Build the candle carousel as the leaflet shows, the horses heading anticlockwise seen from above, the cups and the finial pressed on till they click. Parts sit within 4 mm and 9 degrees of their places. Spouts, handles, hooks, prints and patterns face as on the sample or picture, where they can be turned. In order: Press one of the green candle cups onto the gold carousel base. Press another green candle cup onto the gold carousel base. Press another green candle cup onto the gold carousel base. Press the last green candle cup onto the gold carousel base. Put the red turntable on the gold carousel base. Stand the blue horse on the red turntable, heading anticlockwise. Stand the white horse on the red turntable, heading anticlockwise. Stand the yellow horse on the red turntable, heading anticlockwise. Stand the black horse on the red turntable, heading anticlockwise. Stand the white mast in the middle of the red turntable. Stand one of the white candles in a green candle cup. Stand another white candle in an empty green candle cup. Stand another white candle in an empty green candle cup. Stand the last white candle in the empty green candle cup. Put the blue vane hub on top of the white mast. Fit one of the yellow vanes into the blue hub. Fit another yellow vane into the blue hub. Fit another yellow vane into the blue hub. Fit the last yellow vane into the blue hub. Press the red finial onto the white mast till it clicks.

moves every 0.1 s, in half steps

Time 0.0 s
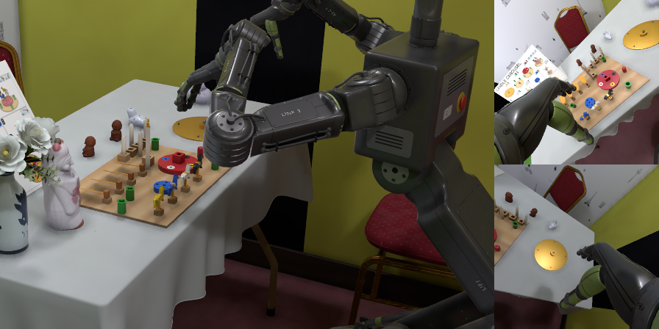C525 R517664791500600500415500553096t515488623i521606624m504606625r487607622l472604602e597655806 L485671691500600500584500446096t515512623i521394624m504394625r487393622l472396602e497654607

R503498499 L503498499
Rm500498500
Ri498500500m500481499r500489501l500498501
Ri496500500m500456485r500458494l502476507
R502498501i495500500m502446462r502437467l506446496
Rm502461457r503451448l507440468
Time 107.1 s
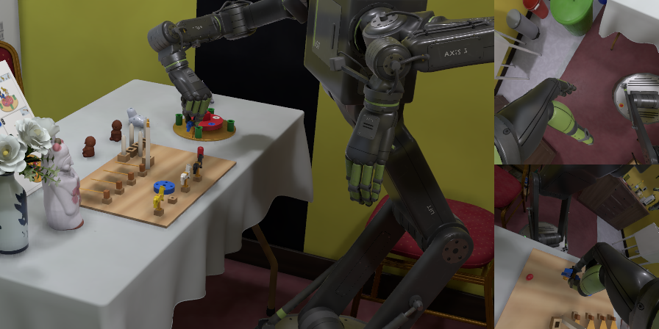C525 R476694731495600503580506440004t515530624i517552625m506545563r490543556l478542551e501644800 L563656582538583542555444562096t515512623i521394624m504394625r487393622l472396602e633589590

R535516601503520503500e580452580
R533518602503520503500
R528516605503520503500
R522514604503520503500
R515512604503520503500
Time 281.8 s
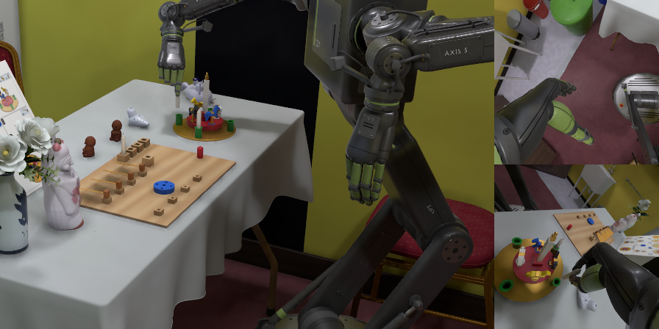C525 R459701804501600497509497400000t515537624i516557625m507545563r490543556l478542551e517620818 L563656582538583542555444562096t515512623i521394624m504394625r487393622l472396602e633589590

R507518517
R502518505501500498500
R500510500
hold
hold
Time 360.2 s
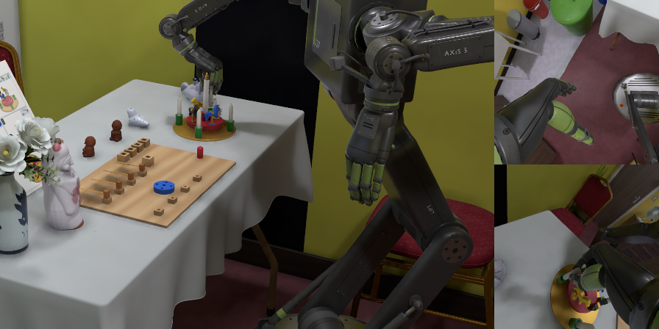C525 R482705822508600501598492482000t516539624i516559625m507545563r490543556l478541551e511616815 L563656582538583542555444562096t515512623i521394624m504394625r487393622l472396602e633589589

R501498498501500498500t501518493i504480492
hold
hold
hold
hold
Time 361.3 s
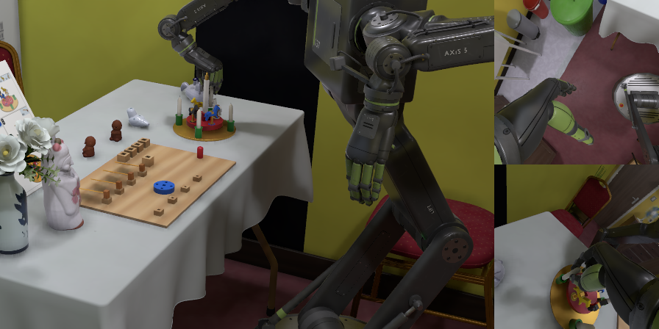C525 R482705822509600501598492482000t514539624i520559626m507545563r490543556l478541551e511616815 L563656582538583542555444562096t515512623i521394624m504394625r487393622l472396602e633589589

R499502497499500496500
R499504497499500496500
R500504500
R500504500
R500506500
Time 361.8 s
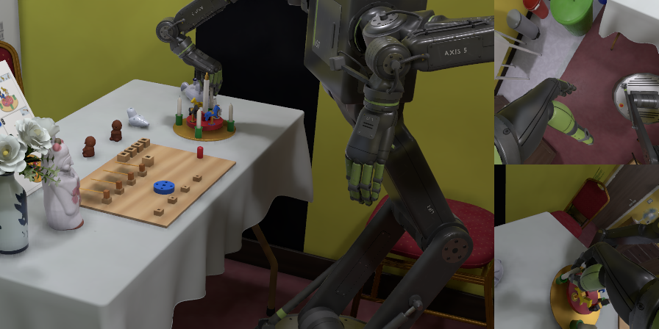C525 R482707822511599501598489482000t517538624i520559626m507545563r490543556l478541551e509617814 L563656582538583542555444562096t515512623i521394624m504394625r487393622l472396602e633589589

R500508500
R501508498t505519492
R500498500
R500498500
hold
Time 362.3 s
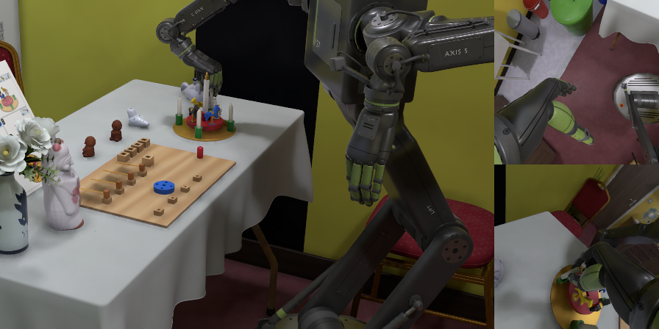C525 R482707822511599501598489482000t519538624i520559626m507545563r490543556l478541551e508617814 L563656582538583542555444562096t515512623i521394624m504394625r487393622l472396602e633589589

hold
hold
hold
R500496500
R500492500
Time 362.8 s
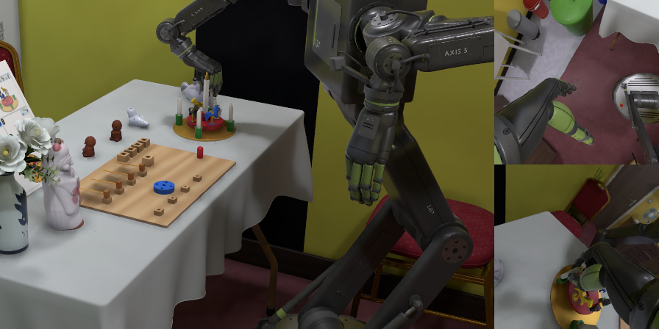C525 R482707822511599501598489482000t519538624i520559626m507545563r490543556l478541551e509617814 L563656582538583542555444562096t515512623i521394624m504394625r487393622l472396602e633589589

R499492497494500504500
R499494496493500508500
R501496496496500507500
hold
hold
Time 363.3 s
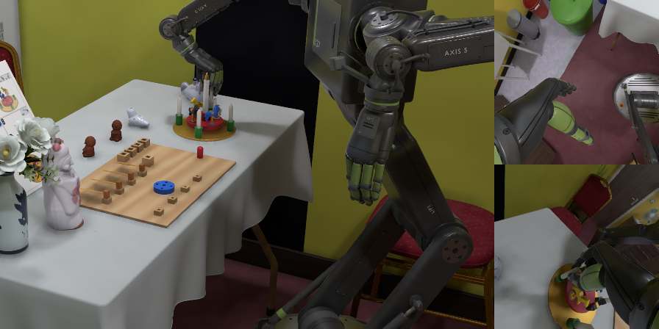C525 R482706821507600497598493483000t519538624i520559626m507545563r490543556l478541551e511616815 L563656582538583542555444562096t515512623i521394624m504394625r487393622l472396602e633589589

hold
hold
hold
R502500501
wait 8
R499498497498500499500t502518493
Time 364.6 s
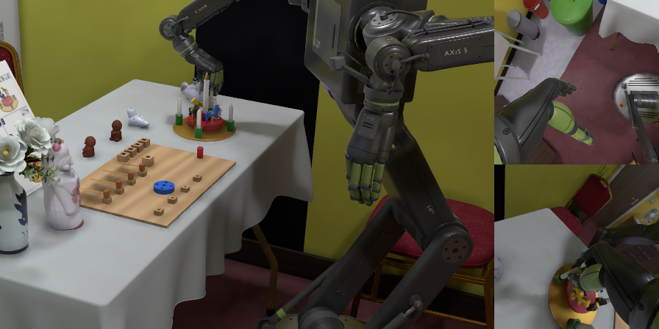C525 R482706821507600497598492483000t519538624i520559626m507545563r490543556l478541551e512616816 L563656582538583542555444562096t515512623i521394624m504394625r487393622l472396602e633589589

R499500497497500497500
R497502497495500496500
R499504497
R500506500
R500508500
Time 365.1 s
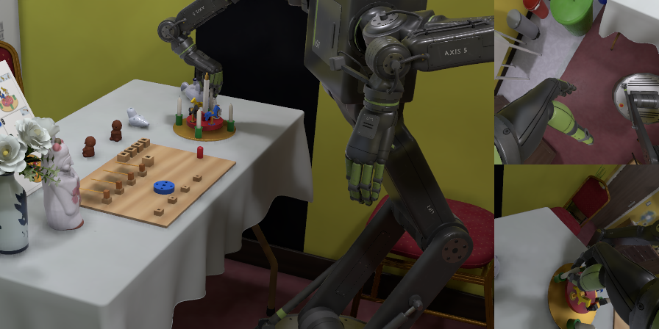C525 R482708821509599494598490483000t519538624i520559626m507545563r490543556l478541551e510617814 L563656582538583542555444562096t515512623i521394624m504394625r487393622l472396602e633589589

R499508497
R499508497
R500510500
R500510500
R500510500
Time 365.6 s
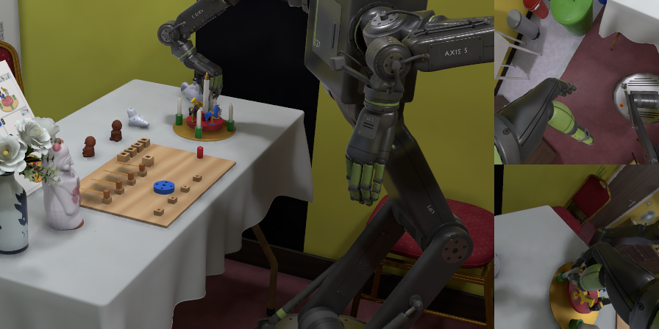C525 R482710821509599494598490483000t519538624i520559626m507545563r490543556l478541551e508618813 L563656582538583542555444562096t515512623i521394624m504394625r487393622l472396602e633589589

R500510500
R500510500
R498510499
R499508497
R500498500
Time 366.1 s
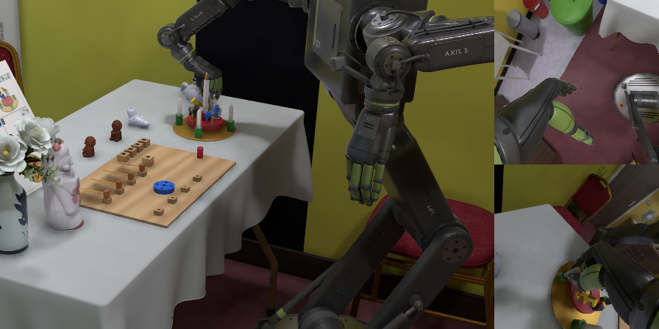C525 R482712821509599494598490483000t519538624i520559626m507545563r490543556l478541551e507619813 L563656582538583542555444562096t515512623i521394624m504394625r487393622l472396602e633589589

R500498500
hold
hold
hold
hold
Rt502514495i499483493
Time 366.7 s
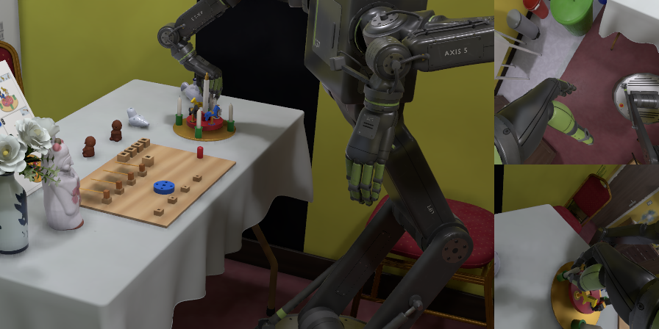C525 R482712821509599494598490483000t519538624i520559626m507545563r490543556l478541551e507619813 L563656582538583542555444562096t515512623i521394624m504394625r487393622l472396602e633589589

Rt500505498i499495498
Rt500499500i501501500
R499498497t500497500i502503500
Rt500495500i501505500
Rt498481500i500517500m500499505r500498504l500499503
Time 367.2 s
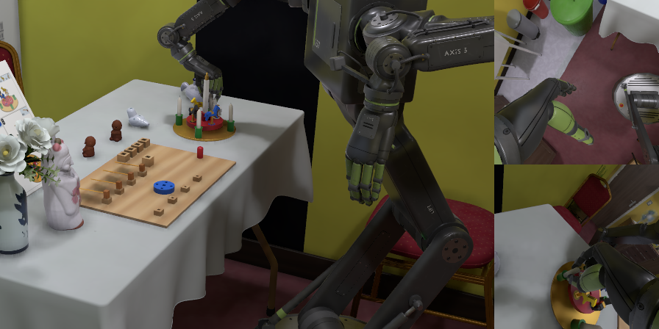C525 R482712821509599494598490483004t519535624i519562625m507545563r490543556l478541551e507619813 L563656582538583542555444562096t515512623i521394624m504394625r487393622l472396602e633589589

Rt497472500i498527500m500498507r500499503
Rt497470500i497527500m500498507r500498506l501498506
Rm500500506r500499504l501499503
Ri498506499r500500504
Rt499497500m499501503r500500502l500500502
